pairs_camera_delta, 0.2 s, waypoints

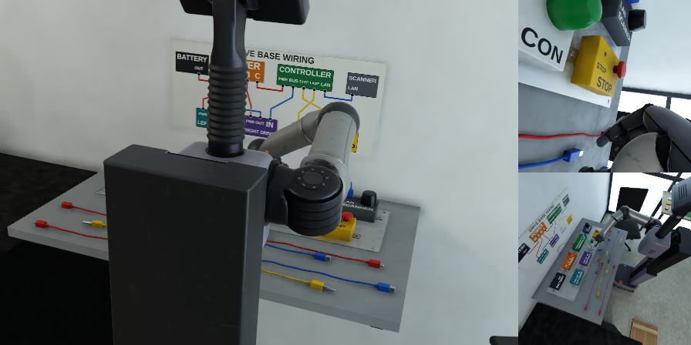R 106 120 1434, 9 97 -23, 94 -1 35, 16, tips 12 20 104, 13 59 105, 5 36 62, -8 34 55. Base. Camera 735, 5 -92 -38

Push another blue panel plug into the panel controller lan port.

position x=+1 y=+0 z=-1 rotation rx=+0.1 ry=+0.0 rz=+0.1 grip=+1 thumb thumb_x=+0 thumb_y=-1 thumb_z=+0 index index_x=+0 index_y=+0 index_z=+0 middle middle_x=+0 middle_y=+0 middle_z=+0 ring ring_x=+0 ring_y=+0 ring_z=-1 | base forward=+7 left=+17 turn_left=+0.0
